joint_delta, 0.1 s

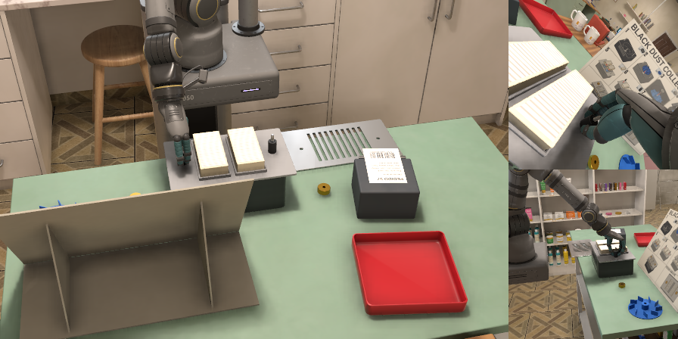R joints 61 16 45 126 5 8 -24, 469 -94 889, 0 0 -100, 100 -3 0, 12, tips 13 27 104, 20 52 105, 5 52 104. Torso joints 511. Base. Camera 1562 -183 1748, -75 16 -64, 22 98 0

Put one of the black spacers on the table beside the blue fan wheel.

R517492516498507511495488t501506498i499496499m500498499
